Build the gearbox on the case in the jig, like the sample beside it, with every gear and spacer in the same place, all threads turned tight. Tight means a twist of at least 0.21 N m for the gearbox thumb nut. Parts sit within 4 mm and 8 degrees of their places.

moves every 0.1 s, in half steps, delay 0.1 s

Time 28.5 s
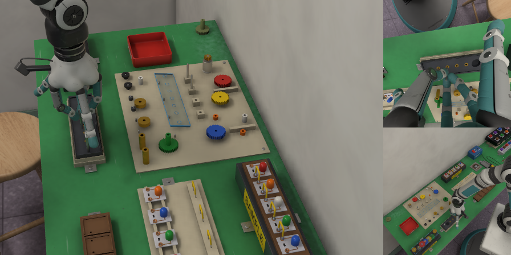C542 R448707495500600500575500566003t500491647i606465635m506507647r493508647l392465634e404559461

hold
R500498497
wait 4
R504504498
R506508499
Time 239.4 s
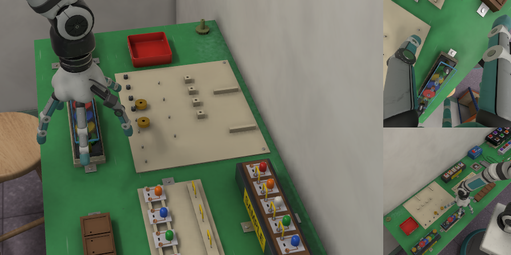C542 R454702480500600500401500517158t500415647i611464631m552571647r448571647l388463630e401557453

R513470513502508501500t500509500m494492500r506492500
R527468524500514500500t500506500m494492500r506492500
R541480538500522500500t500504500m494492500r506492500
R554494551500530500500t500504499m494492499r506491499
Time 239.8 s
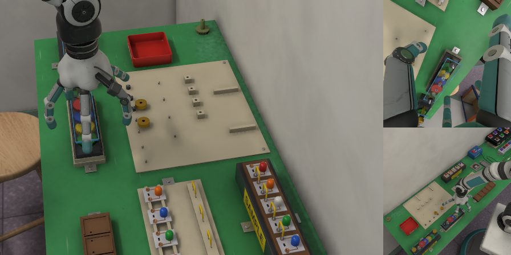C542 R458696484500600500403500524134t500427647i611464631m544561647r456561647l388463630e399556452

R563506562500534500500t500505500m494492500r506491500
R566518564500536500500t500506500m498497500r503497500
R565532563501536498500t500507500m497496500r503497500
R558542555501532498500t500497500m499499500r501498500
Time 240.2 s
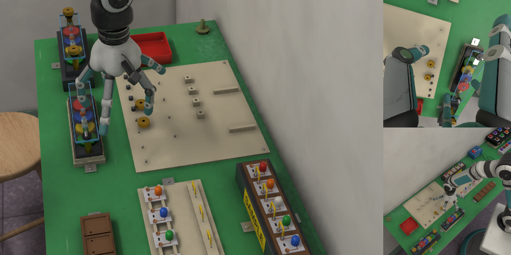C542 R473700500500600500414500551115t500434647i611464631m539553647r462553647l388463630e414563463

R544546541501526498500t500499500i499500500m496495500r504494500l503501503
R530544527501518498500i502500498m499499500r501498500l499500500
R514536514t500505500m499499500
R505528504501502498500t500503500i504499497m499499500r501499500l499500499
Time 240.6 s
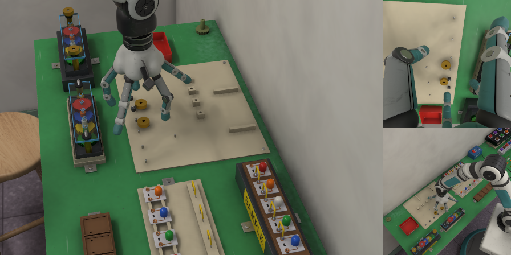C542 R480709507500600500422500563111t500433647i609464633m536550647r464549647l388464630e423569470

R500516500t500506500i501500499m497496500r503496500l502500502
R500508497t500501500i503499497m500500499r500501500l499499499
Rt500501500i502499498m501501500l498499498
hold
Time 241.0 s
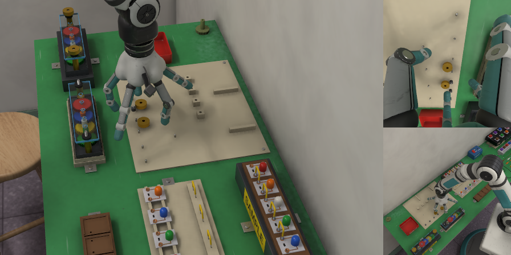C542 R481712507500600500422500563106t500438647i612464630m535549646r465548647l389464631e425571472

Rr499501500
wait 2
Rt500502500m499498500r501498500
Rt500506500m497495500r504495500
Rt500509500m495492500r506492500
Rt500511500m493491500r507491500
Rt500511500m493491500r507491500
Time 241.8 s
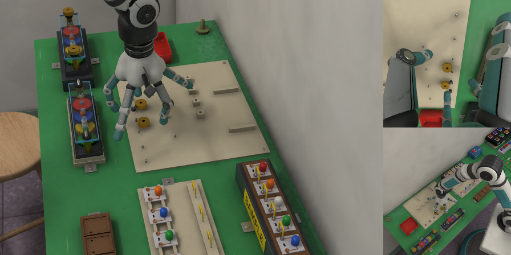C542 R481712507500600500422500563098t500443647i613463629m534546647r467546647l388463630e425571472

Rt500511500m493491500r507491500
Rt500511500m493491500r507490500
Rt500511500m493490500r507490500
Rt500511500m493490500r507490500
